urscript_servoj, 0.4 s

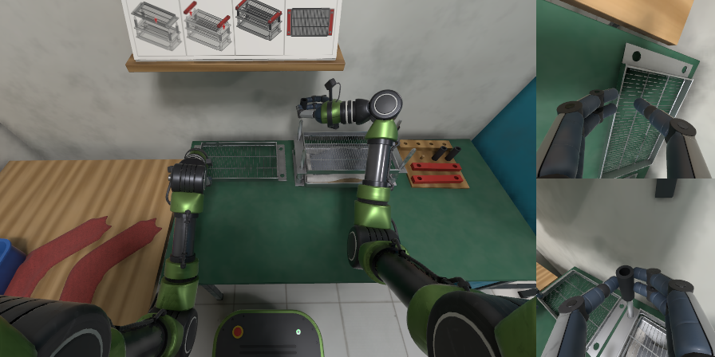R joints 8 29 99 73 -97 54, 711 -113 1034, 75 52 -41, 57 -82 -1, 16, tips 0 -16 145, 12 17 146, -12 17 146. L joints -5 1 121 -14 -61 -167, 585 213 853, 37 5 -93, 91 14 38, 22, tips 0 20 146, 12 -18 147, -12 -19 146. Torso joints 514. Base. Head 0 55. Camera 106 0 1509, 57 0 -82, 0 -100 0
servoj([0.1330, 0.5031, 1.7325, 1.2698, -1.7004, 0.9455]) # right
rq_move(223) # right
set_thumb([0.000, -0.016, 0.145]) # right
set_index([0.012, 0.017, 0.146]) # right
set_middle([-0.012, 0.017, 0.146]) # right
servoj([-0.0833, 0.0228, 2.1144, -0.2368, -1.0716, -2.9097]) # left
rq_move(211) # left
set_thumb([0.000, 0.020, 0.146]) # left
set_index([0.012, -0.018, 0.147]) # left
set_middle([-0.012, -0.019, 0.146]) # left
set_torso([0.514])
set_base([0.000, 0.000, 0.0000])
set_head([-0.0013, 0.9586])

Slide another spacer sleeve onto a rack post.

servoj([0.1337, 0.4847, 1.7213, 1.2663, -1.6919, 0.9166]) # right
rq_move(252) # right
set_thumb([0.000, -0.008, 0.142]) # right
set_index([0.012, 0.011, 0.144]) # right
set_middle([-0.012, 0.011, 0.144]) # right
rq_move(210) # left
set_base([0.000, 0.000, 0.0003])
